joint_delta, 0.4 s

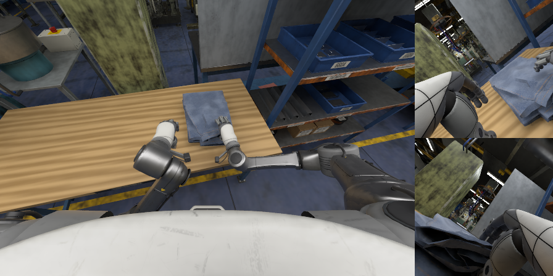R joints 38 41 -92 100 -58 -69 120, 576 -62 92, 74 20 -64, 62 16 77, 51, tips 13 17 134, 25 85 135, 6 85 135, -12 85 131. L joints 0 12 -45 143 -33 -93 37, 442 135 202, 34 2 -94, -94 -5 -34, 52, tips 13 -17 134, 24 -85 135, 7 -85 135, -12 -85 131. Torso joints 809. Base. Head 0 57. Camera 122 -1 694, 54 0 -84, 0 -100 0

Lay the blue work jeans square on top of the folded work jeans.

R503498503497505504499512t498487500i500500500m500500500r500500500 L501500501500501499500501t500500500m499500500r500500500 B500500500 E500500
